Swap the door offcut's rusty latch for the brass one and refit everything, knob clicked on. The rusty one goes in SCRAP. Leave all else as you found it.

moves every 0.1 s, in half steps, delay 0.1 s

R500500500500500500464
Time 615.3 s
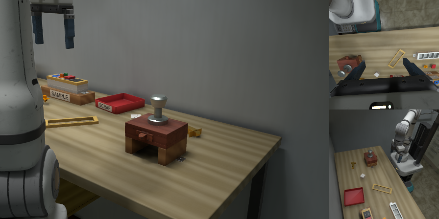C519 R427533465499600500416499555110e442474373

R510502498
R524508495
R549514489
R574522482
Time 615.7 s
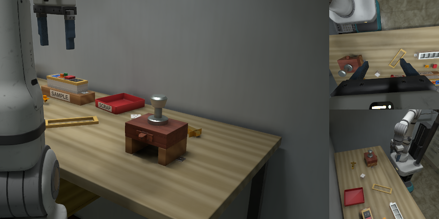C519 R430534464499600500416499555087e442474372

R596528477
R605532477
R605534475
R605534475499502497500
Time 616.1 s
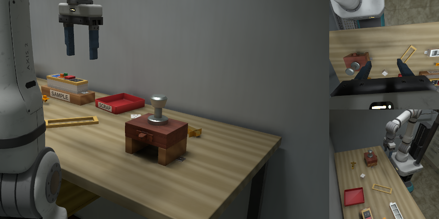C519 R452541459498600500416499555074e443474367

R607534476
R607534476
R607534476
R607532476
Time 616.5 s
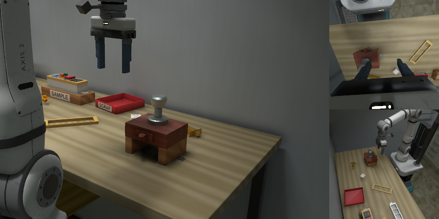C519 R470547455499600500417499556074e443474367

R599530479
R590528481
R568522484
R546514490
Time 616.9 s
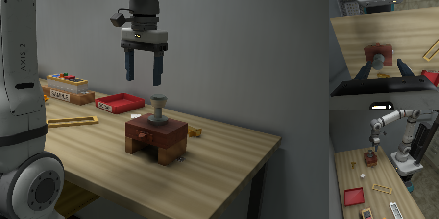C519 R489553451499600500417499556074e445474370

R524508495
R510502498
hold
hold
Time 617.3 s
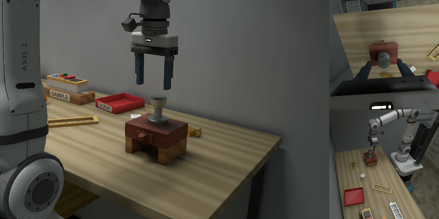C519 R494554450500600500417500556074e447474372

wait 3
R506504507
R513510515
R519526522500502500500
R519542522
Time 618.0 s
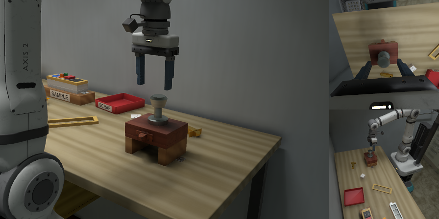C519 R495555452500600500417500556074e448475375

R513552515
R506552507
R500540500
R498524499
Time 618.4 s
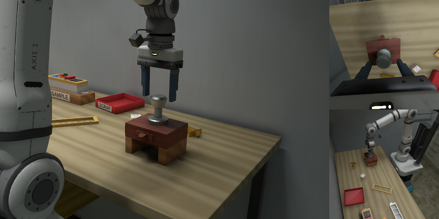C519 R498565454500600500417500556074e451475380

R500510500
R500504500
hold
R500500500500500500460
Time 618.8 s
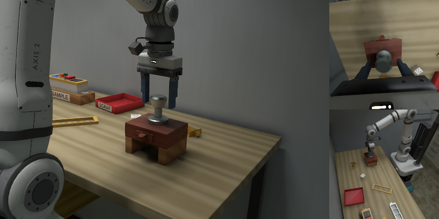C519 R497568454500600500417500556074e452475380

R500498500500500500460
R500498500500500500460
R500498500500500500466
hold
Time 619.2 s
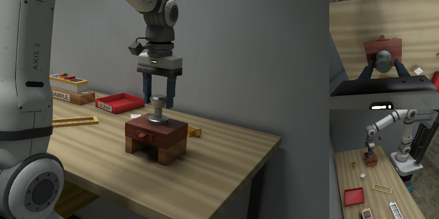C519 R497567454500600500417500556051e452475380

hold
hold
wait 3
R500490500
R500476500
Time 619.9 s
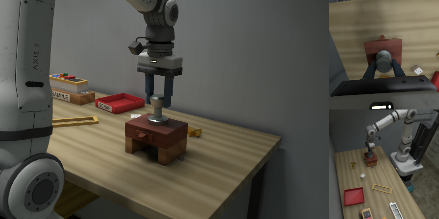C519 R497567454500600500417500556045e452475380

R500464500
R501458498
R505454498
R516454494
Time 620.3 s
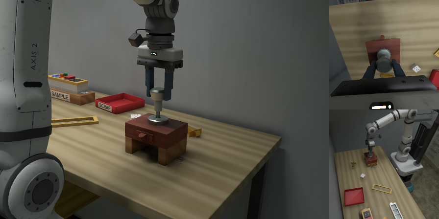C519 R498562454500600500417500556045e451475379

R544472489
R574498482
R595528479
R600546477
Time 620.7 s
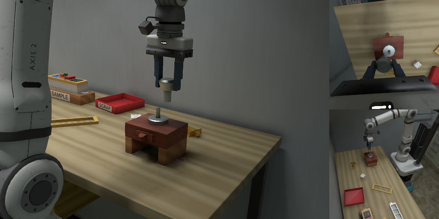C519 R505556452499600500417500556045e452475379

R598560476
R594570476
R584580478
R574588482
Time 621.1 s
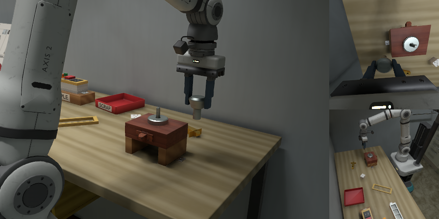C519 R527569447499600500417499556045e466479387

R553592489
R535590491
R515570496
R507550499
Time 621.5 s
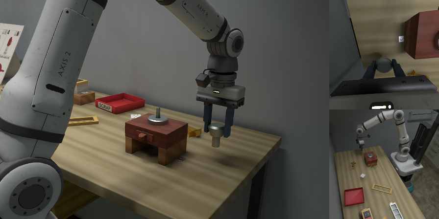C519 R537585445500600500418500557045e474482392

R500530500
R498522499
hold
R500504500
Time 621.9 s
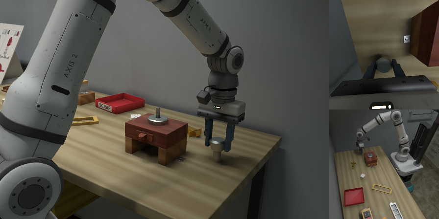C519 R537593444500600500418500557045e477484394

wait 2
R500502500
R500500500500498500521
hold
R500500500500500500500
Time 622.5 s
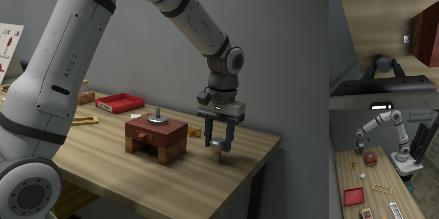C519 R538593444500600500417500556045e477484394

hold
hold
hold
hold
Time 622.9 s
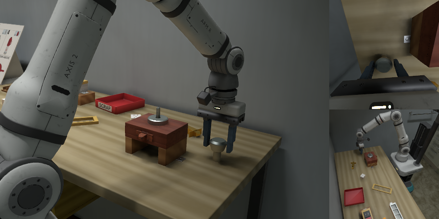C519 R538593444500600500417500556064e477484394

hold
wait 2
R500484500
R498468499500502500508
R496448500500506500500
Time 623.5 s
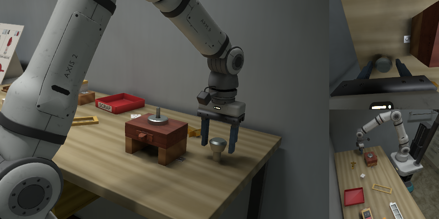C519 R538591445500600500417500556066e476484393

R488440501500516500500
R473440506500542500500
R458444510500572500500
R446452513500596500500
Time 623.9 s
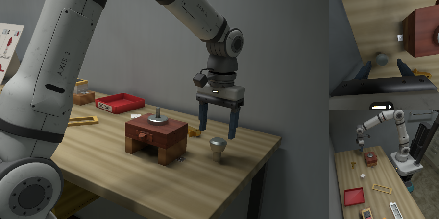C519 R535581445500600500425500567074e471481391

R443458514502608501500
R441464513503612499500
R440466513500614500500
R437466514500614500500
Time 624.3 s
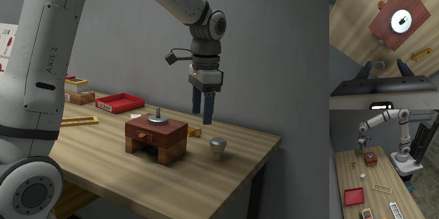C519 R523572448500600501496499600074e461478385

R436468515502614501500
R436472515502614501500
R436478515502614501500
R435486517500614500500
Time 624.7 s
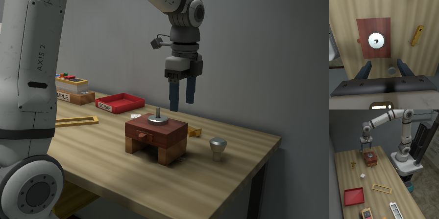C519 R511566450500600500560499580074e456476382

R436498515500612500500
R449524510502612501500
R469546506502610501500
R486558502502592501500
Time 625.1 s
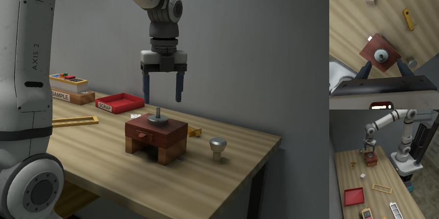C519 R499566453500600500599500515074e452475380

R497556503500568500500
R500544500500538500500
R500530500500516500466
R500514500
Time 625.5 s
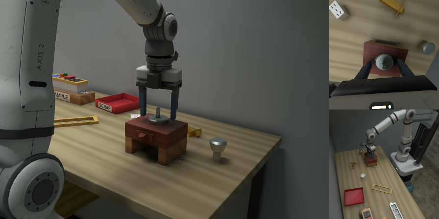C519 R498577454500600500594500465074e453476383

R500506500
hold
hold
hold
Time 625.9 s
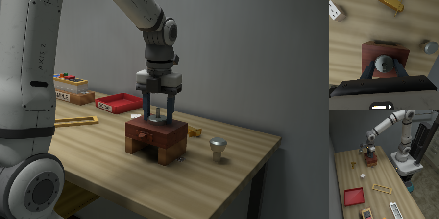C519 R498579454500600500593500464054e454476384

hold
hold
R500500500500468500500
R500500500500434500500
R500500500500402500500
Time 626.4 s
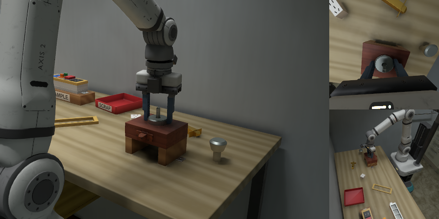C519 R498579454500600500597500476053e454476384

R500498500499388502500
R500498500499382502500
R500498500500382500500
R500498500497382501500
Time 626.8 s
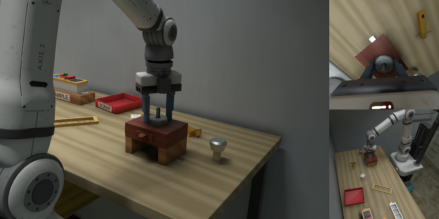C519 R497579454500600501582499558053e454476384

R502498501497380501500
R502498501498380499500
R502498501498382499500
R502498501498382499500
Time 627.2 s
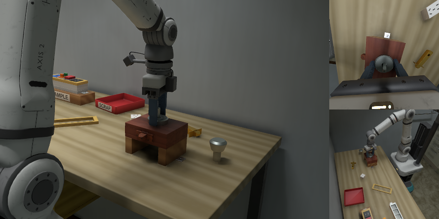C519 R497579454500600501523499597053e454476384

R502498501498380499500
R502498501498380499500
R502498501498382499500
R501498503499382497500
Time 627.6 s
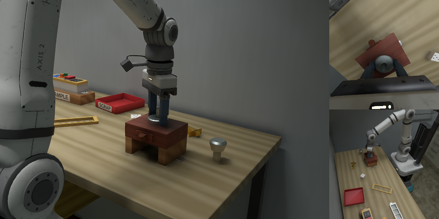C519 R497579453499600501437498578053e454476383

R501498503499380497500
R501498503499380497500
R501498503499382497500
R501498503499382497500
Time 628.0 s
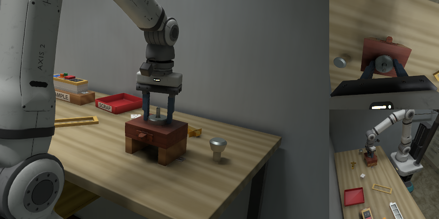C519 R497579453499600500400499507053e454476384

R500498504501380498500
R500498504501380498500
R500498504501382498500
R498498504501382498500
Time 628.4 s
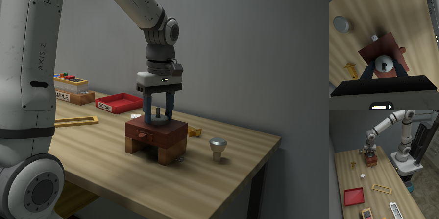C519 R498579453499600500427499432053e454476384

R498498504501382498500
R499498502501380498500
R499498502501380498500
R499498502500380500500
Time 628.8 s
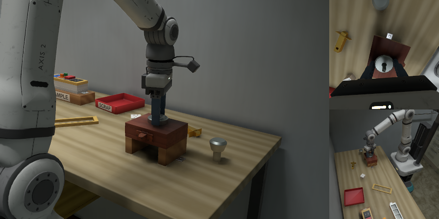C519 R498579454499600499490499401053e454476384

R499498502500384500500
R497498501502396501500
R497498501500414500500
R498498499500446500500
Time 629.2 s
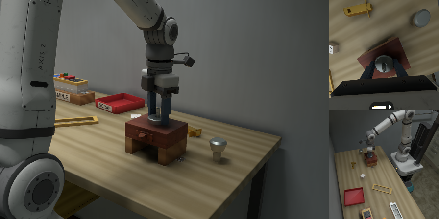C519 R498578454500600500561500421053e454476384

hold
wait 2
R500498500500500500510
hold
hold
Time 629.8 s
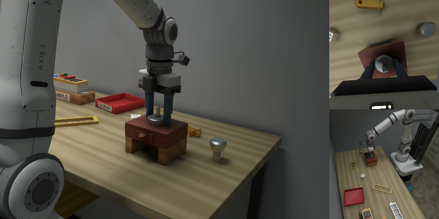C519 R498578454500600500573500432053e454476384

hold
hold
hold
R498500499500518500500
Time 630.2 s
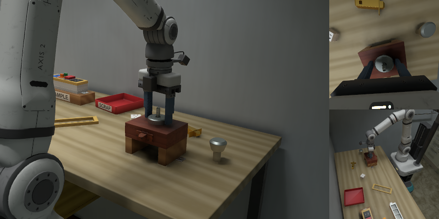C519 R498578454500600500573500432063e454476384

R498500499500548500500
R500498500502580501500
R500498500502602501500
R500500500500614500500
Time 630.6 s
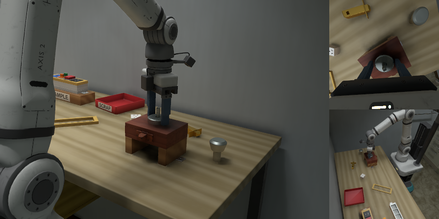C519 R498578454500600500543500410063e454476384

R500500500500618500500
R500500500500618500500
R500498500500618500500
R498500499500620500500
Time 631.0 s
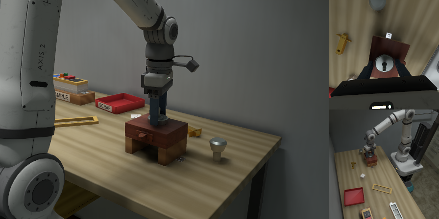C519 R497578454499600500455500411063e454476384

R500500500500620500500
R501500498500618500500
R500498500500618500500
R500500500500618500500
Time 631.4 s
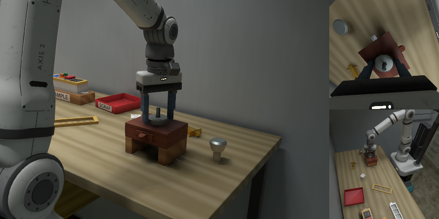C519 R498578454499600500407500463063e454476384

R500500500500620500500
R500500500500620500500
R500498500501618498500
R498498499501618498500
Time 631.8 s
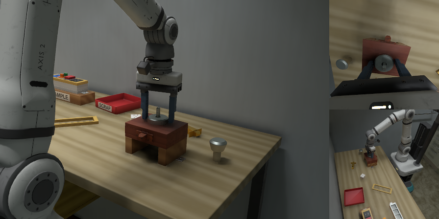C519 R498578454499600500410499543063e454476384

R498500499502618501500
R500500500502618501500
R501500498500618500500
R500498500500620500500
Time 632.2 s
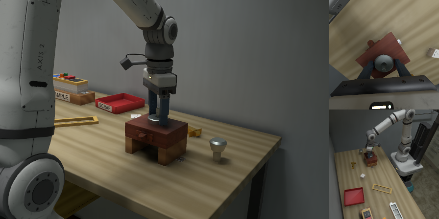C519 R497578454500600500469500595063e454476383

R500500500500620500500
R500500500500618500500
R500500500500618500500
R500498500503618499500
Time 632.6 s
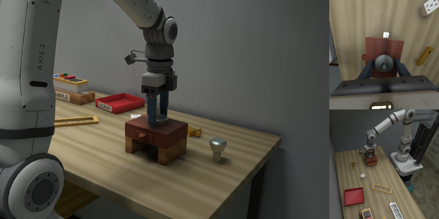C519 R497578454500600500548500588063e454476384

R500498500503620499500
R499500497500620500500
R500500500500618500500
R500500500500610500500
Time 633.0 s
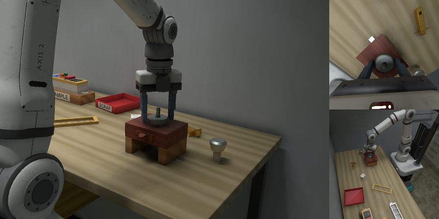C519 R497578453500600500597500524063e454476383

R500498500500598500500
R500500500500572500500
R500500500500536500500
hold
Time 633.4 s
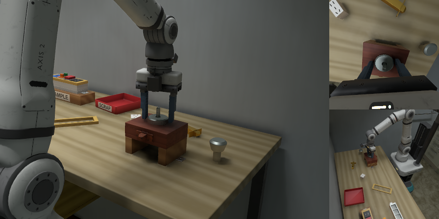C519 R497578454500600500594500465063e454476384

hold
R500500500500500500477
hold
hold
hold
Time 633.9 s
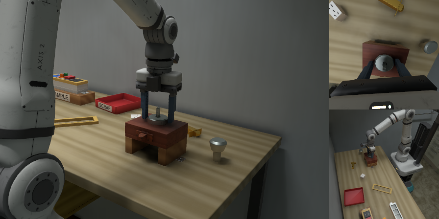C519 R497578454500600500593500464060e454476383

hold
hold
R500500500500482500500
R500500500500452500500
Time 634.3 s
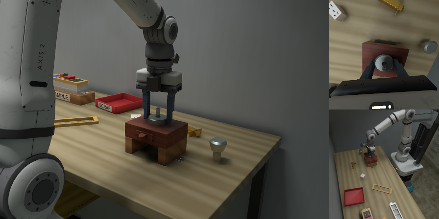C519 R497578453500600500593500464054e454476383

R500500500500420500500
R500498500500398500500
R498498499500386500500
R498498499500382500500
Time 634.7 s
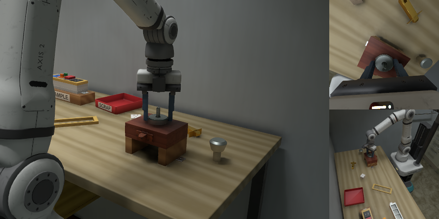C519 R498578453500600500598500521054e454476383

R498498499500382500500
R498498499500382500500
R498498499498380499500
R498498499498380499500
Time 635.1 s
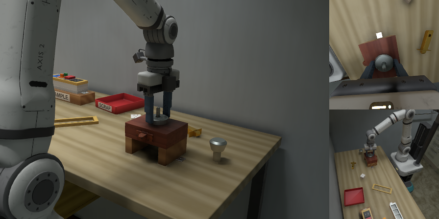C519 R498578453500600501561500580054e453476383

R498498499498382499500
R498498499498382499500
R498498499498380499500
R498498499498380499500
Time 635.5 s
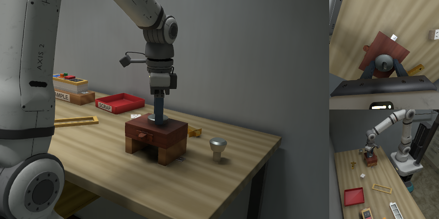C519 R498578454500600501483499599054e453476383

R498498499498382499500
R498498499498382499500
R498498499498382499500
R499498497498380499500
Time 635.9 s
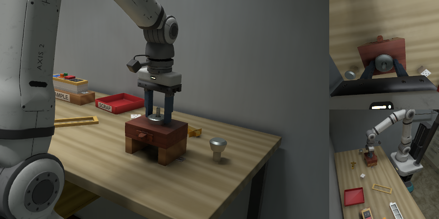C519 R498578454499600501416499555054e453476383

R499498497498380499500
R499498497499382497500
R499498497499382497500
R499498497499382497500
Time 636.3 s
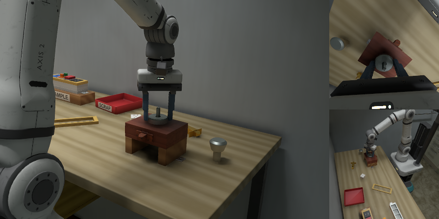C519 R497578454499600501403499476054e454476383

R499498497499380497500
R499498497499380497500
R499498497501382498500
R501498498501382498500
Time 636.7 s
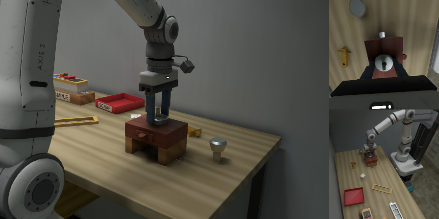C519 R497577454499600500451499413054e454476383

R501496498501382498500
R501496498501380498500
R500494500500388500500
R500494500500402500500
